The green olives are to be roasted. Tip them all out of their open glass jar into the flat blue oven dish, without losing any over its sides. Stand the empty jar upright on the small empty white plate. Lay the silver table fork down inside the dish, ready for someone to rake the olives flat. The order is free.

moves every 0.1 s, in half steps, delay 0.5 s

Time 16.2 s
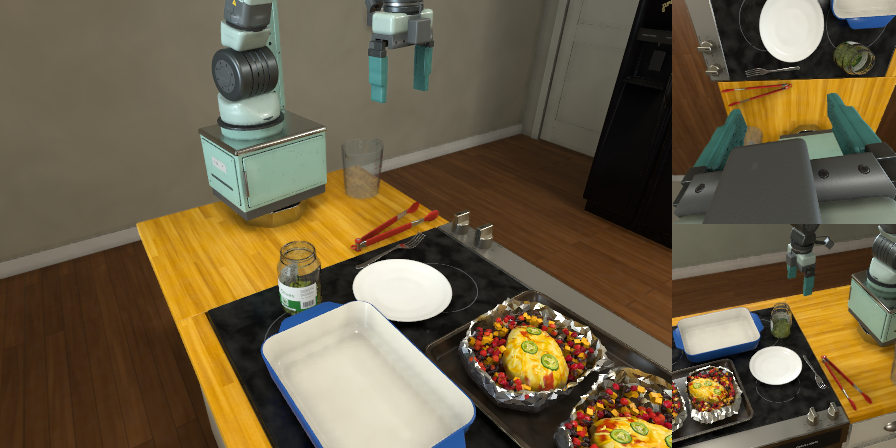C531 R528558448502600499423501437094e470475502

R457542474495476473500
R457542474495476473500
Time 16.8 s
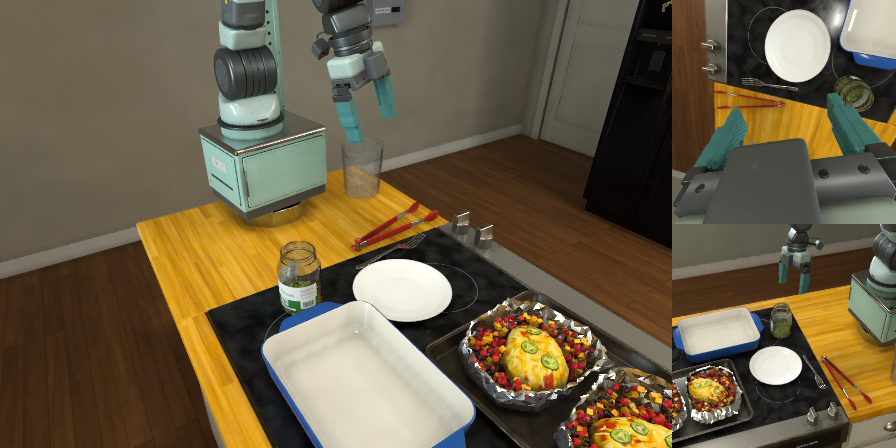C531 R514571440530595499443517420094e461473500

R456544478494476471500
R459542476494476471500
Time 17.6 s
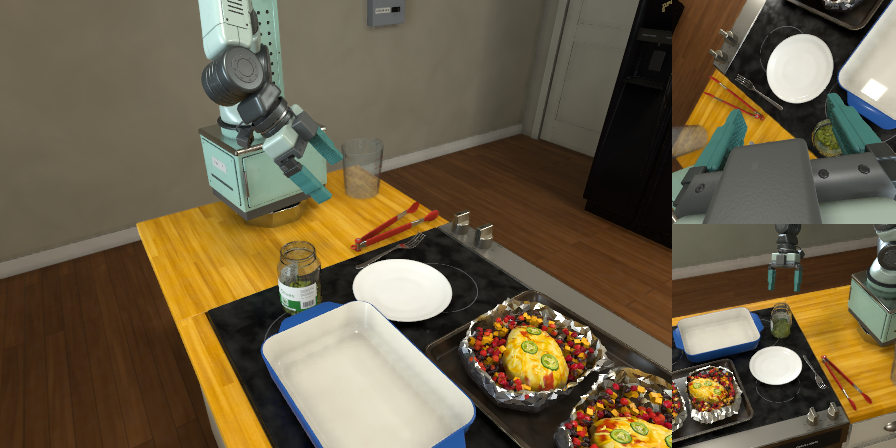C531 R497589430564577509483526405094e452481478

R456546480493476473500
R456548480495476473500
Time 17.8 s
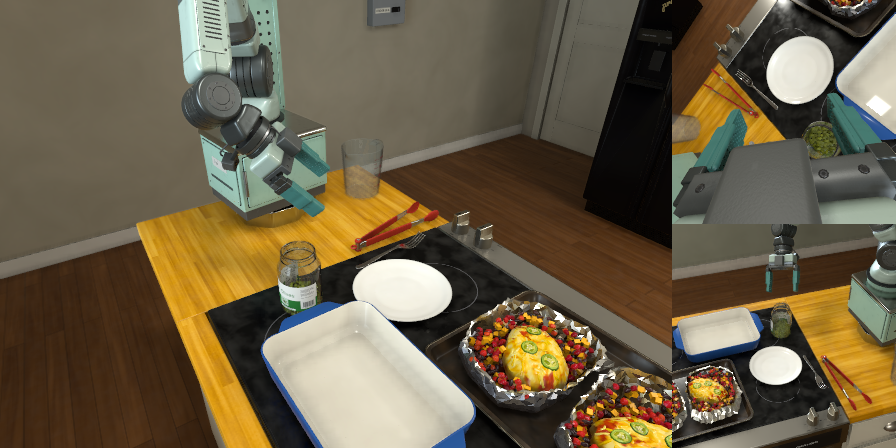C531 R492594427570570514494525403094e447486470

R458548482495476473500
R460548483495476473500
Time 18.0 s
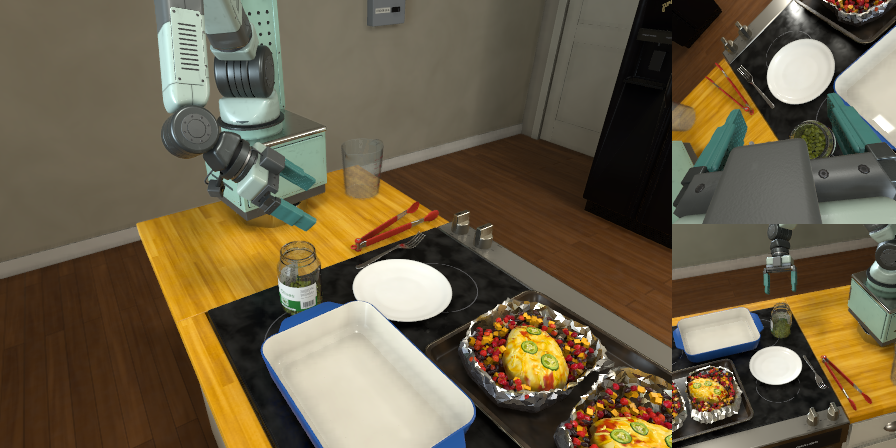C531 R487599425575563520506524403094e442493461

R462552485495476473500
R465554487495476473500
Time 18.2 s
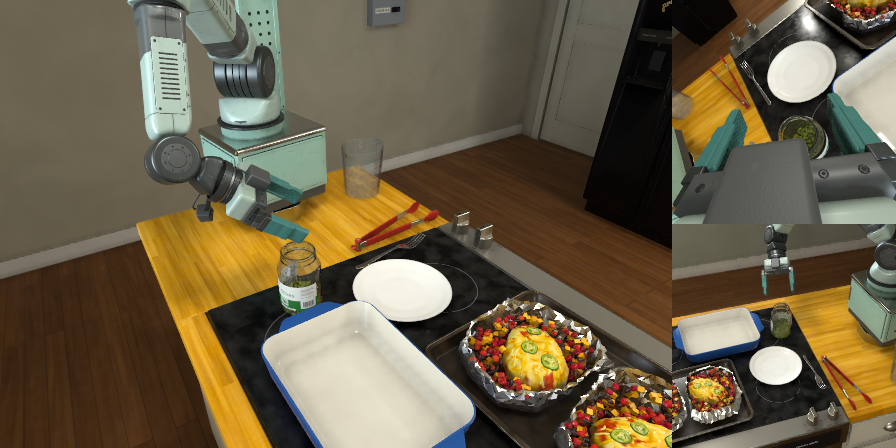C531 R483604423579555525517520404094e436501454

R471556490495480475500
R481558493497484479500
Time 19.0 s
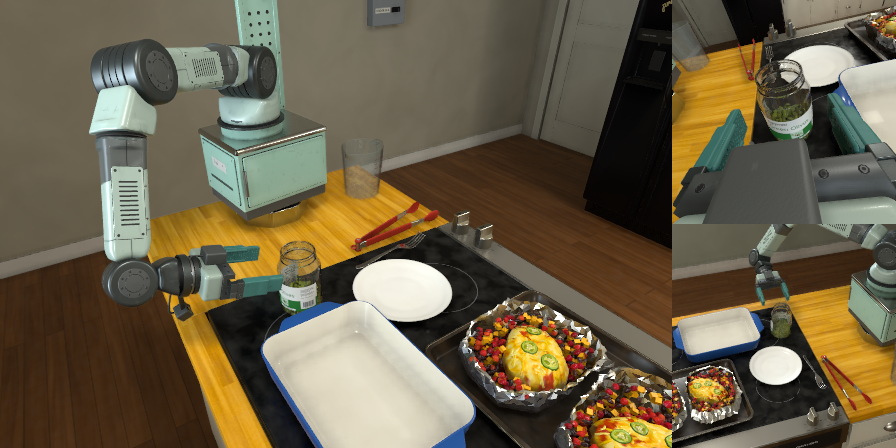C531 R468628417582526551553500415094e420547436

R509504505
R519506513
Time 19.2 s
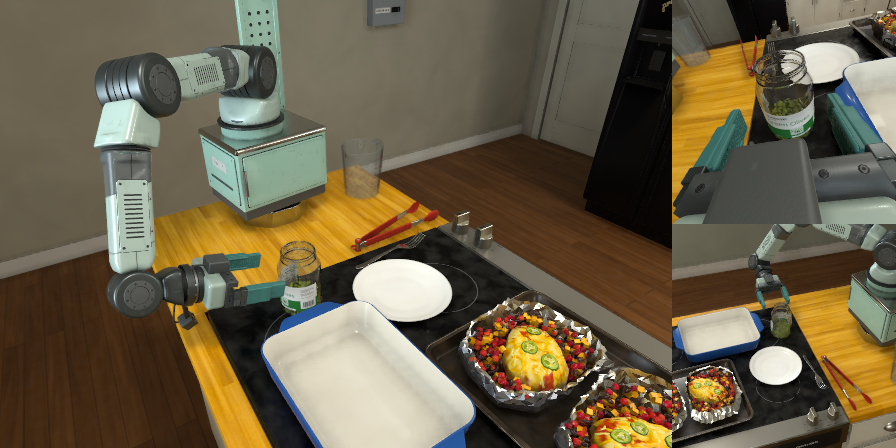C531 R469630418582526551553500415094e422548435

R534510521
R545514528
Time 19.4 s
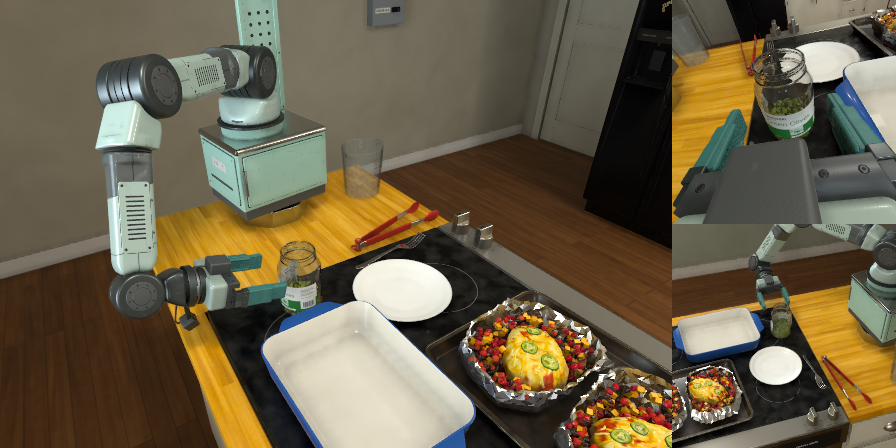C531 R469630418582526551553500415094e422548435

R545514528
R537512523
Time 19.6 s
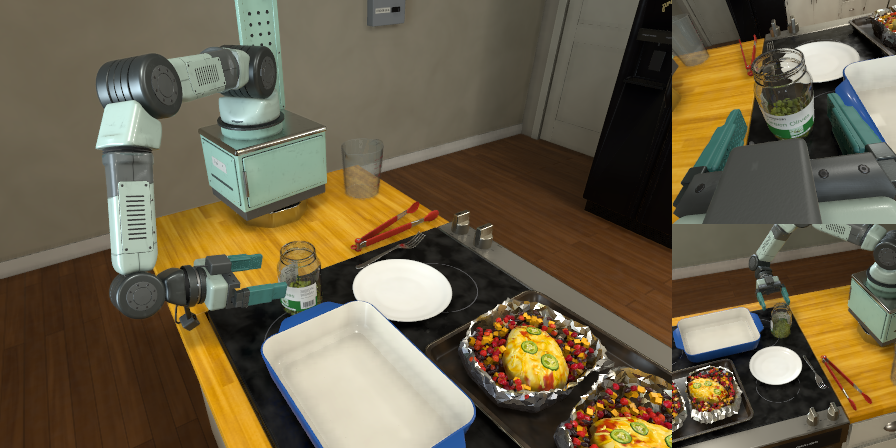C531 R469630418582526551553500415094e422548435

R530508518
R521506513
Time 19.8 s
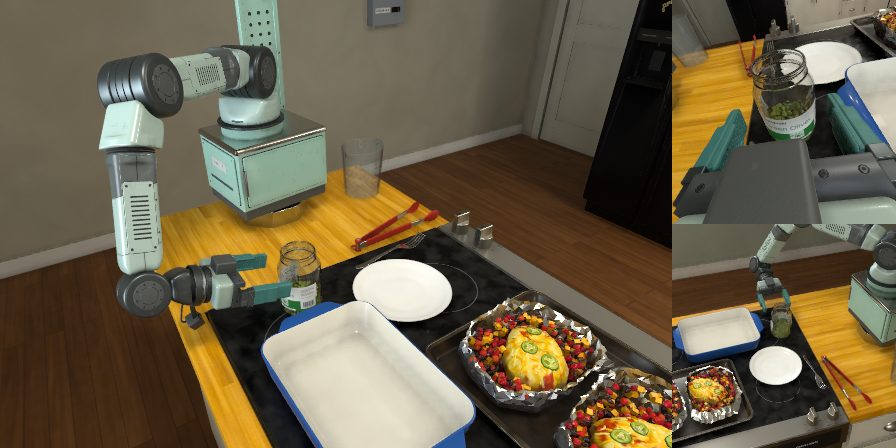C531 R473632421582526551553500415094e423548435

R511504508
hold
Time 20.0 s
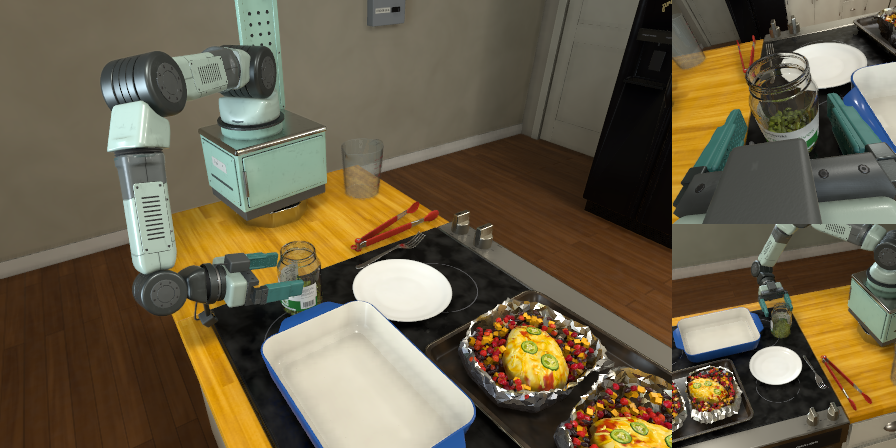C531 R477633423582526551553500415094e424548435

hold
R500500500500500500460
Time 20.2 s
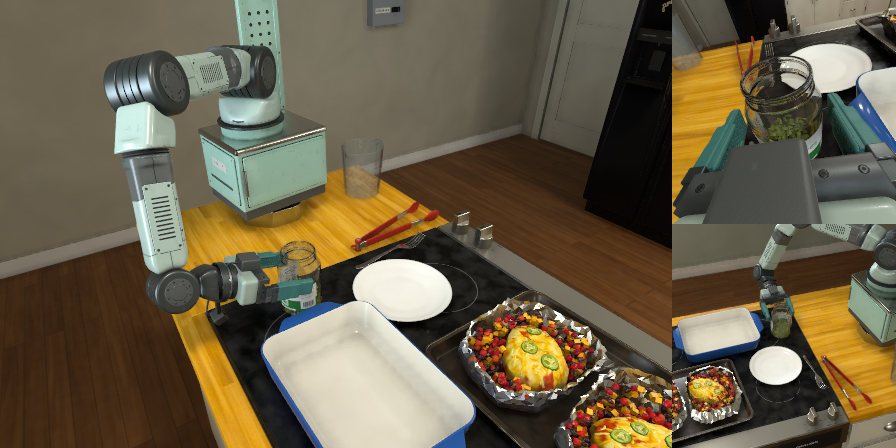C531 R481634426582526551553500415094e425547434

R500500500500500500460
R500500500500500500460
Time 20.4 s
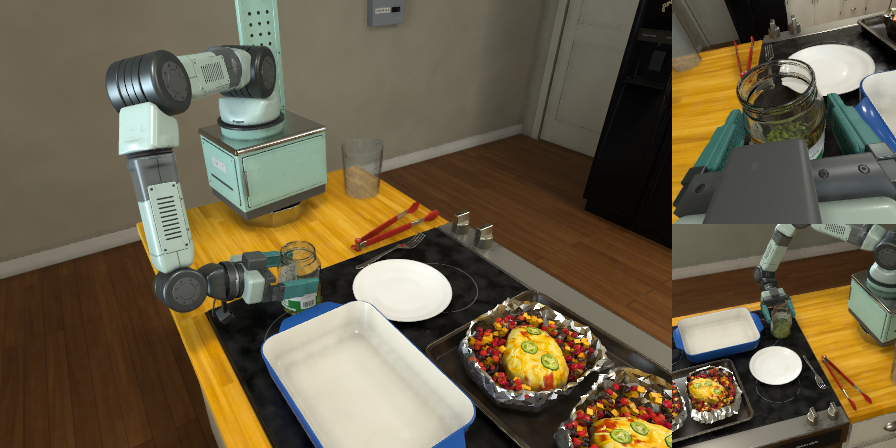C531 R483635427582526551553500415094e426547434

R500500500500500500460
R500500500500500500490
R500500500500500500490
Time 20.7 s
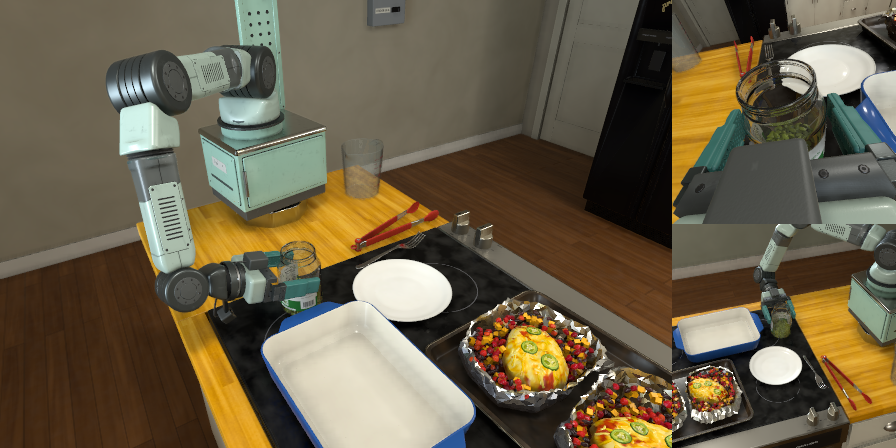C531 R483635427582526551553500415094e426547434

R500498500500500500490
R500486500
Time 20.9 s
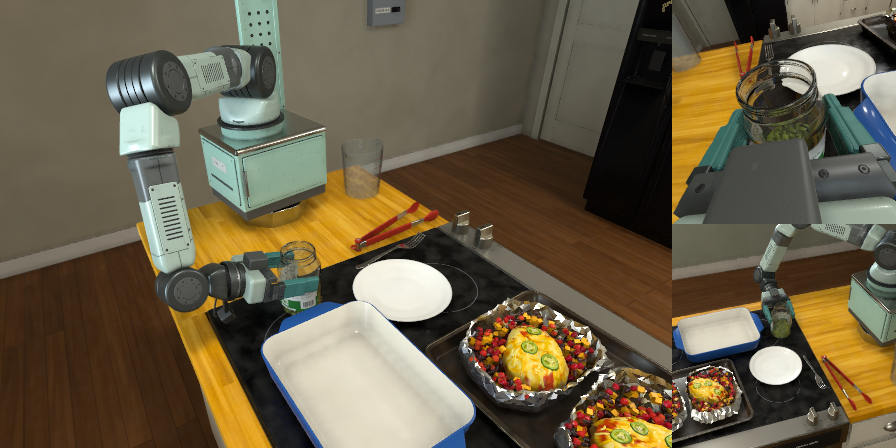C531 R483635427582526551553500415084e426547434

R500470498
R500446498e505452509
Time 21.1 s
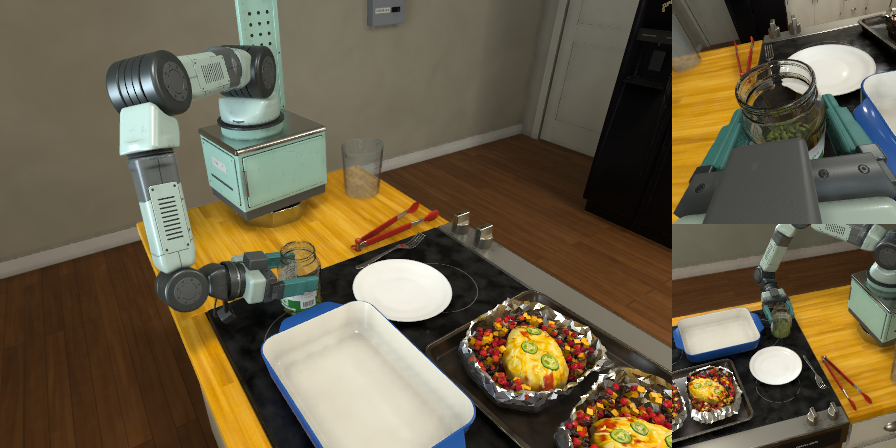C531 R483635427582526551553500415084e426547434

R498428500e504440513
R500436500e502448512
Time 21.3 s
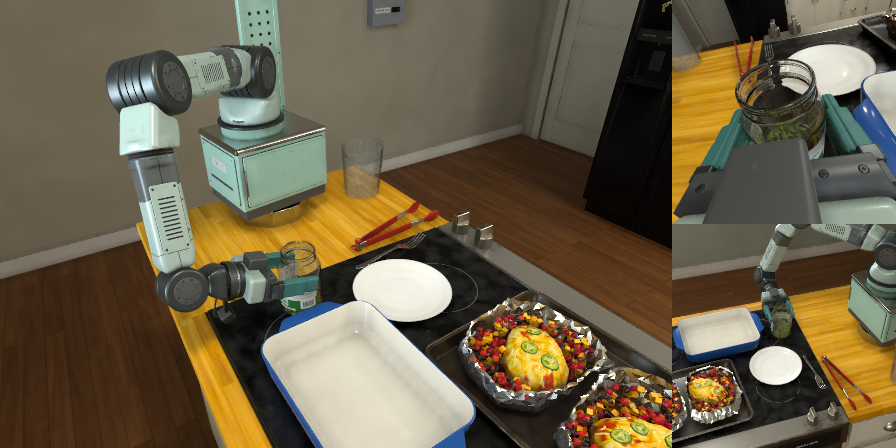C531 R483635427582526551553500415084e426547434

R500458500
R500480500
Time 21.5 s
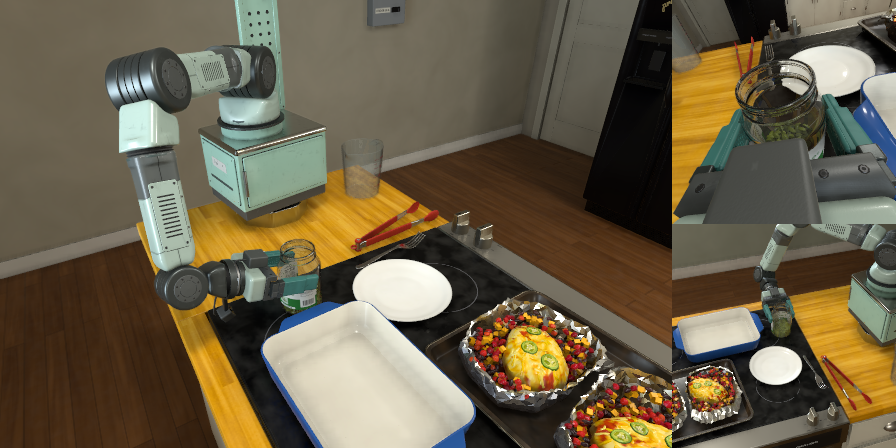C531 R483632427582526551553500415084e426545434

hold
hold
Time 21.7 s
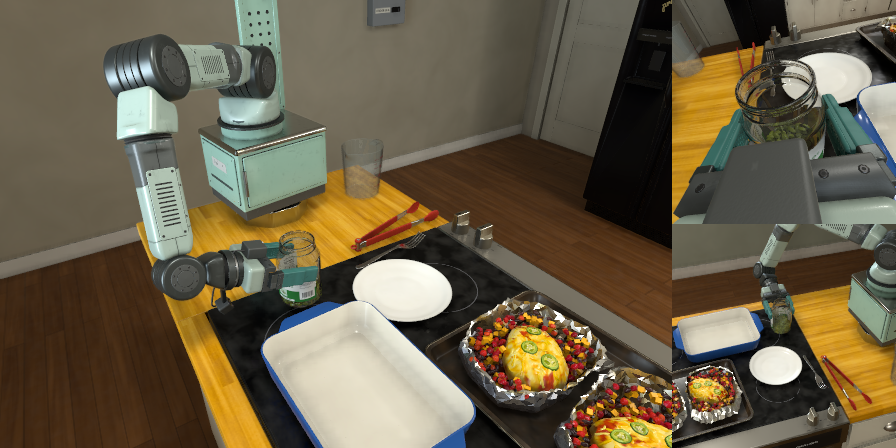C531 R483627427582526551553500415084e427542435

R500496498506502503500
R500494498513504506500
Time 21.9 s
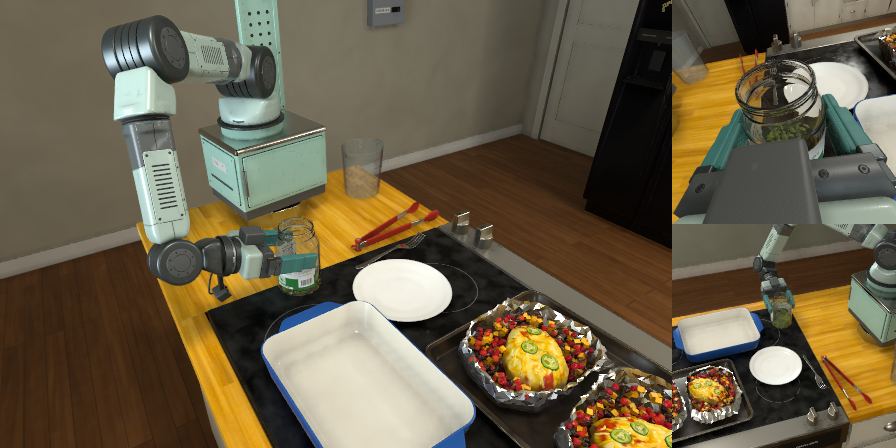C531 R483621427582526551553500415084e427535437

R503492494521508511500
R506492489526514516500
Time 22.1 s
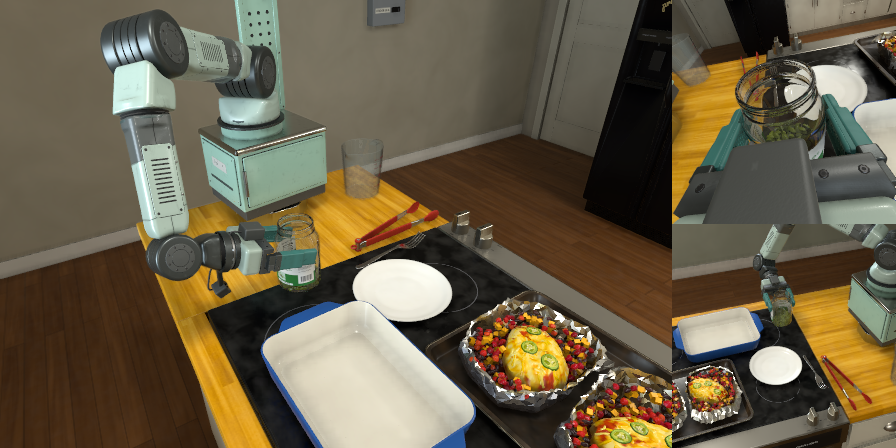C531 R483619427582526551553500415084e427533437

R511492481528518516500
R513492477528520516500
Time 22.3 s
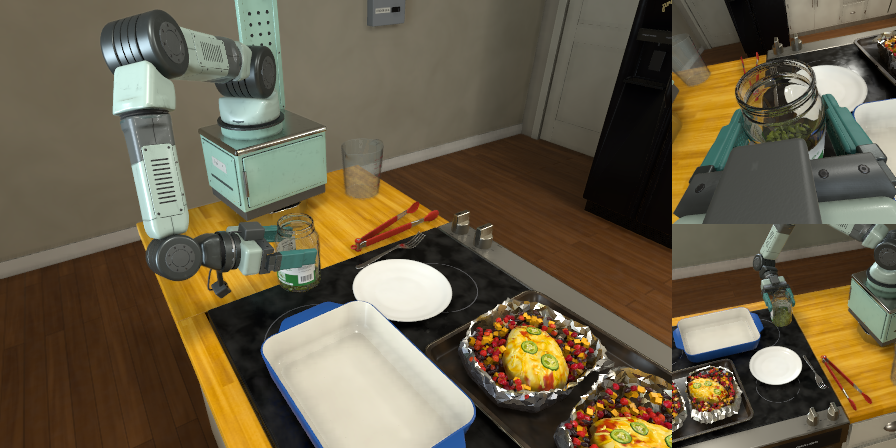C531 R483619427582526551553501415084e427534437

R514490472528520514500
R516488468526522514500
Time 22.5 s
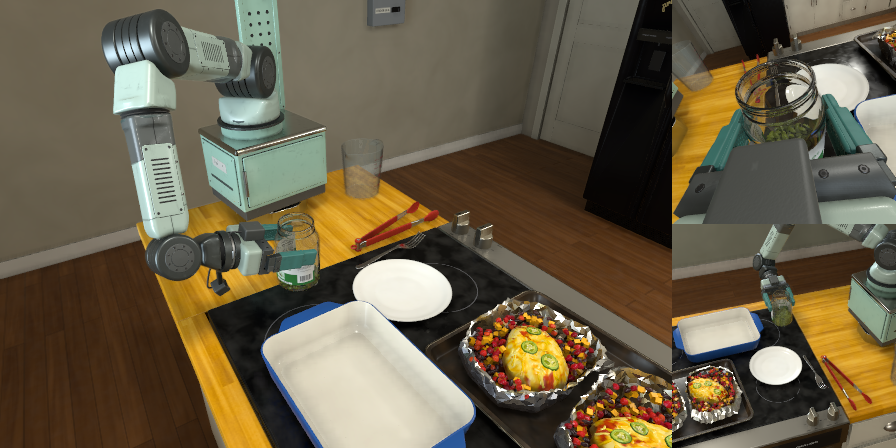C531 R483618426582526551550510414084e428533437

R519488464527524512500
R522488458529524512500
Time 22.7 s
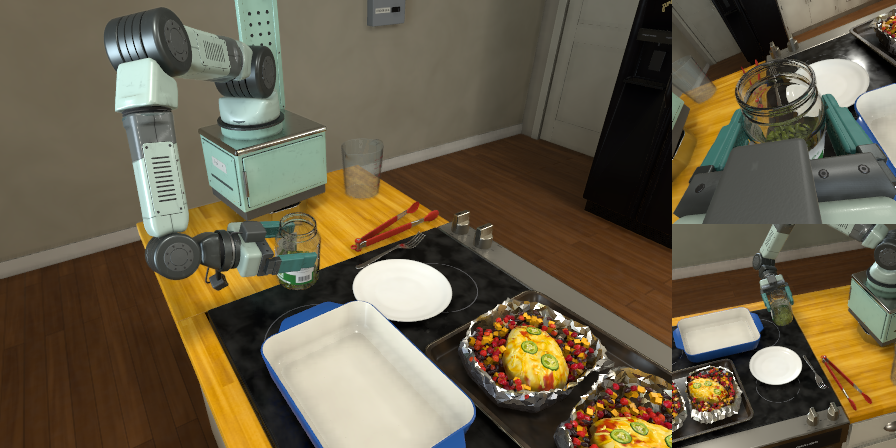C531 R484618424584526548543522413084e429532437

R522488454527524510500
R524488453527524510500
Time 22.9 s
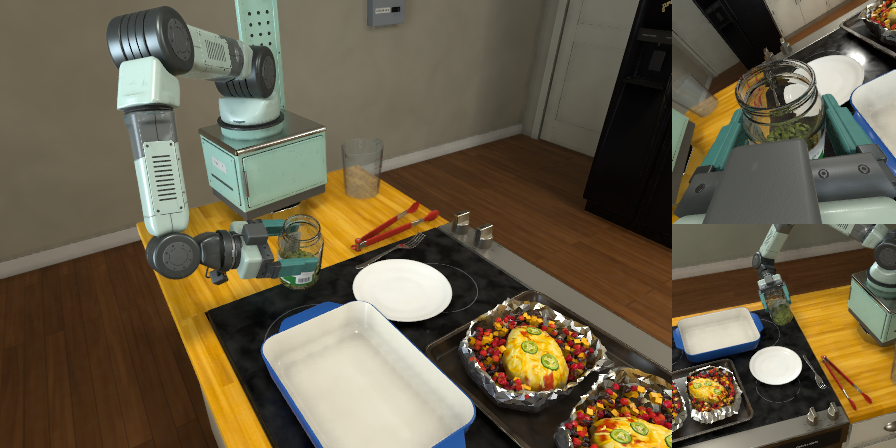C531 R486617421586526544535534413084e430532437

R525492451529524510500
R525494451529522508500e523506495
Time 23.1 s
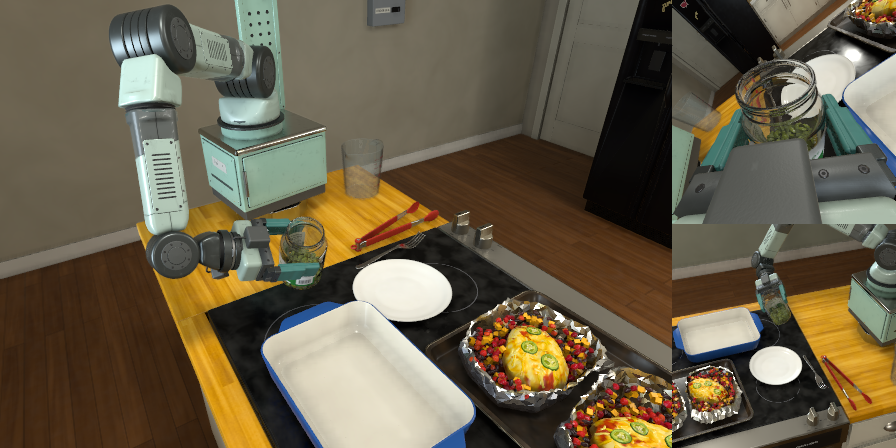C531 R488616418588526540527542413084e431531437

R522498452529524506500
R522502452529524506500
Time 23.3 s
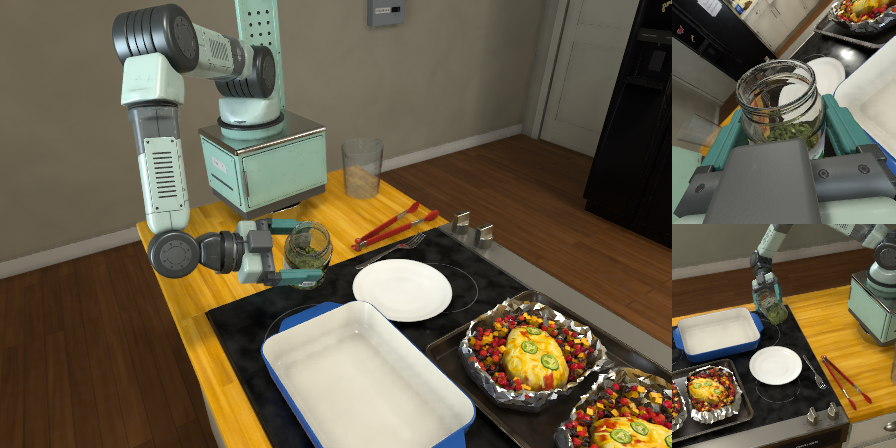C531 R490615414590526535518552416084e432531437

R522508452529524506500
R525510451529524506500
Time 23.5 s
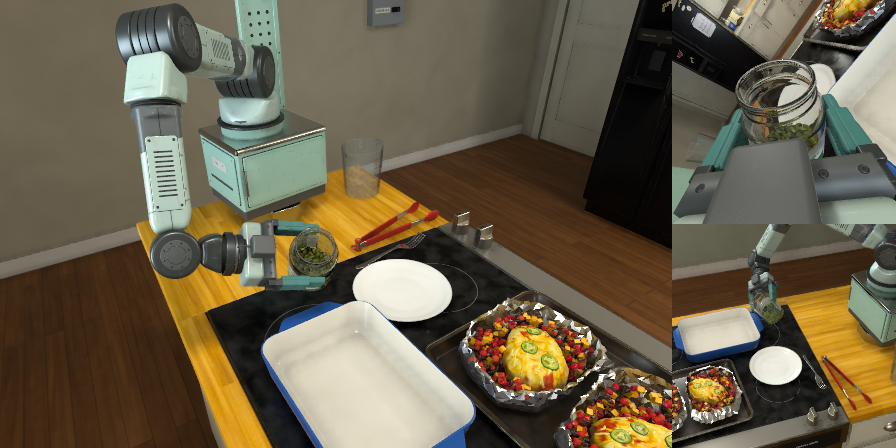C531 R493614408592526529508561421084e433531437

R524512453530524504500
R522514456530524502500
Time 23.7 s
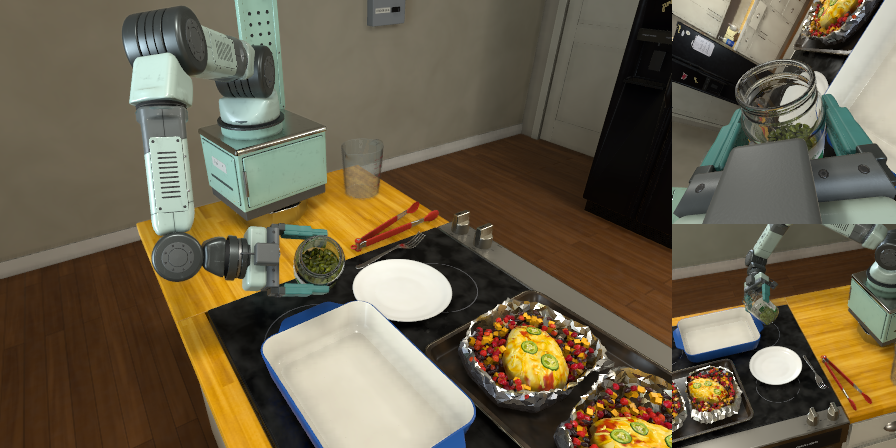C531 R495614403594526524499569428084e436532436

R518518458530524502500
R517518464530524500500
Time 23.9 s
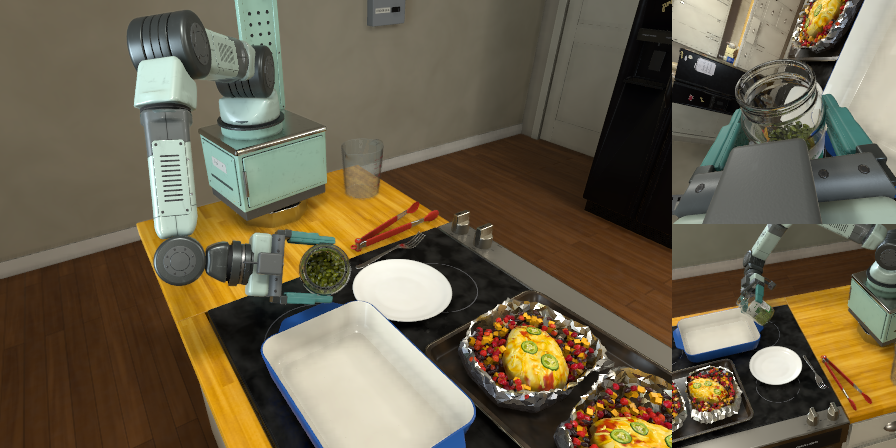C531 R498615396595526517490578439084e438534435

R514520468531524498500
R512520473531524498500
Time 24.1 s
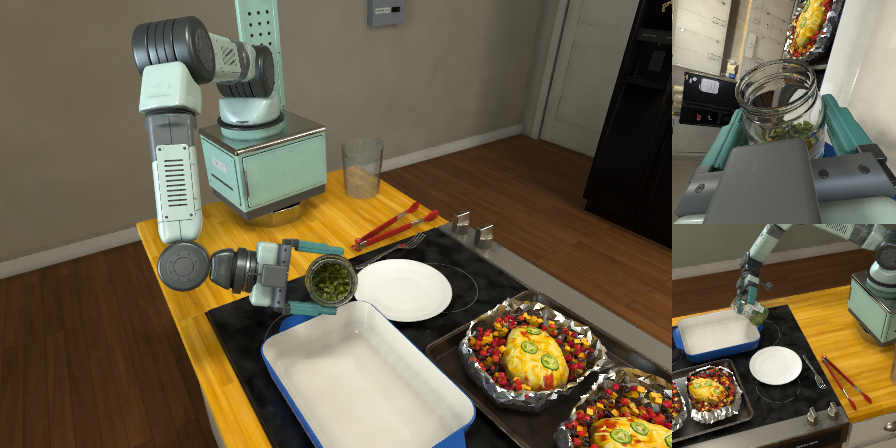C531 R500616392596526512484583446084e439535435

R509518479531524496500
R508516483531524494500
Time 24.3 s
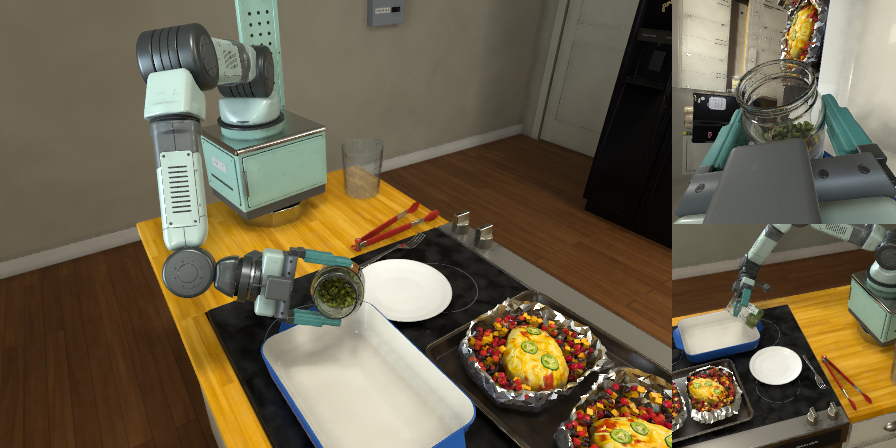C531 R503618386596526505478589461084e440539433

R504514486529522492500
R501512490530520490500
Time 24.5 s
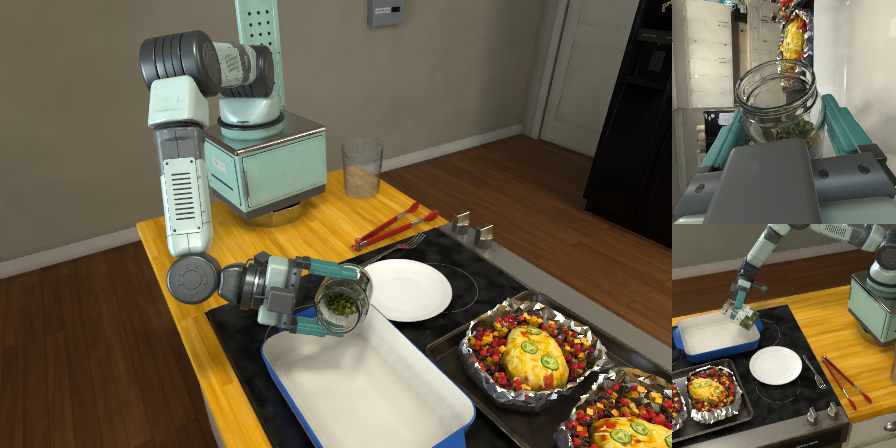C531 R505620383597525499476593473084e441541433

R501508494530518488500
R500506498530518488500
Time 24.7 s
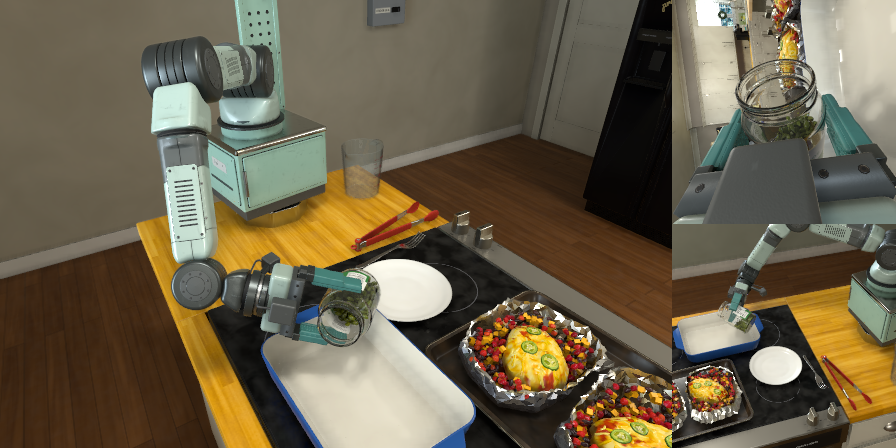C531 R506623380597524493475596487084e441543432

R498502500526514487500
R500498500526510487500
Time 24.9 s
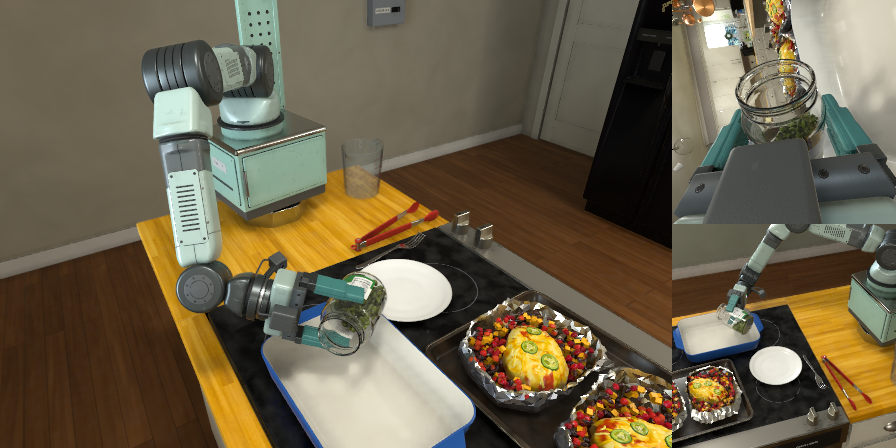C531 R506624379597524489476597496084e441543432

R500496500526506487500
R500494500526506487500
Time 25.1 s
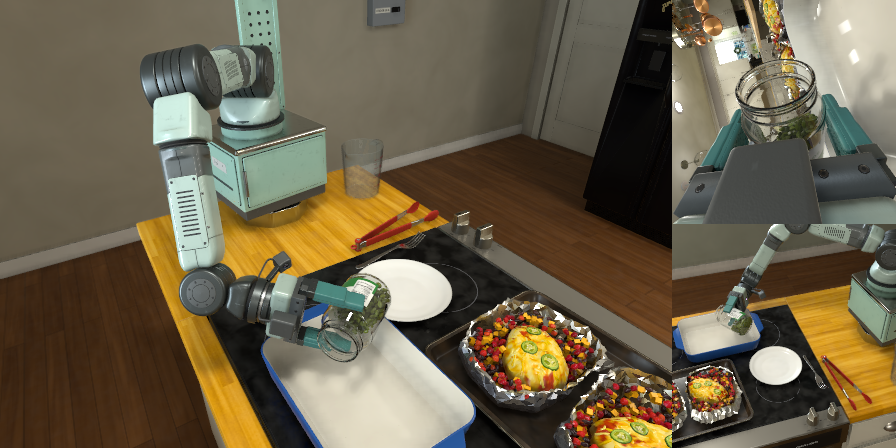C531 R507626378596521484480598509084e440545432

R500494498526504487500
R500494500528504486500
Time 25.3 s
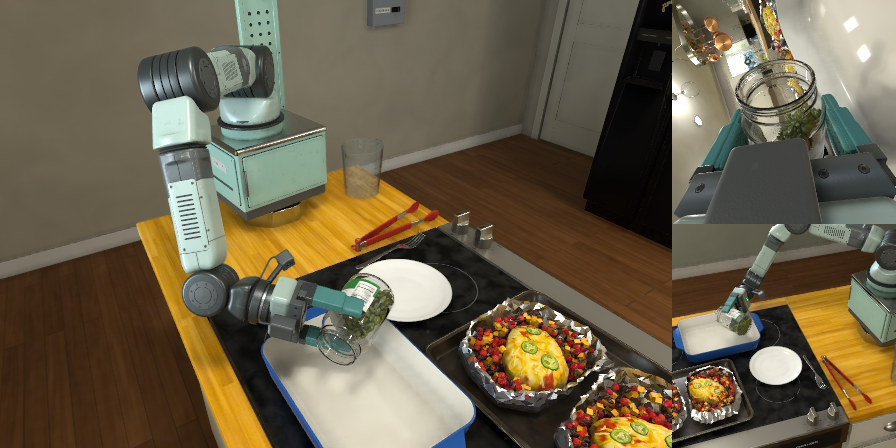C531 R507626378596518479487596523084e439546432

R500492500526504485500
R500494500526504485500
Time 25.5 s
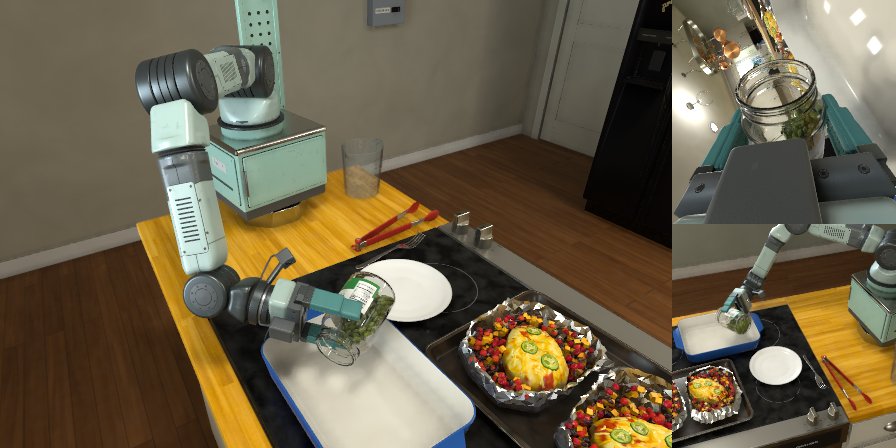C531 R507626378596516478492594533084e438547432

R500494500526502487500
R500494500526502487500
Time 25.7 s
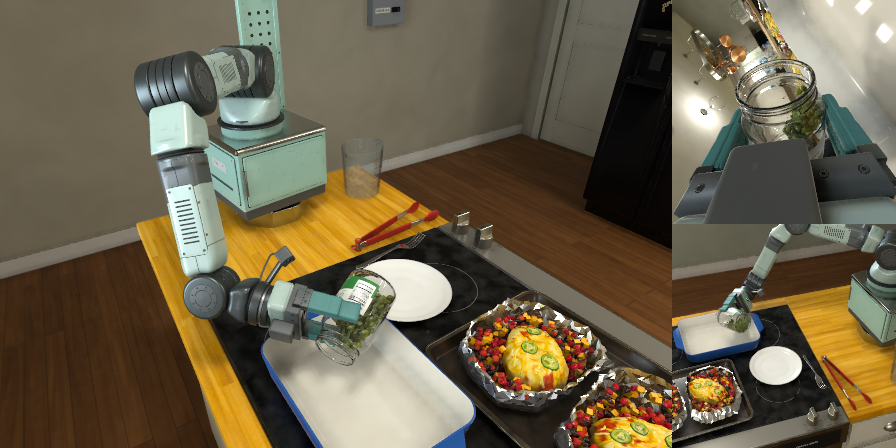C531 R507626378596514478495592539084e438548432

R500492500528502486500
R500492500528502486500
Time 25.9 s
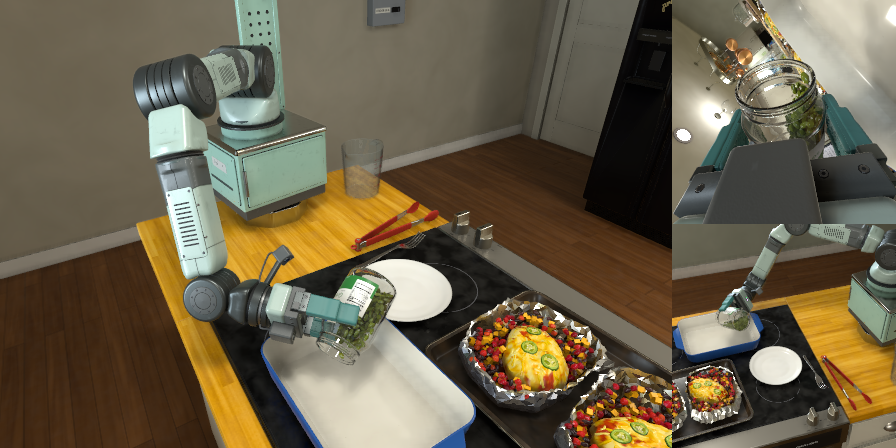C531 R507625378597512478501587548084e437549432

R500492500526502487500e504506499
R500490500528500486500
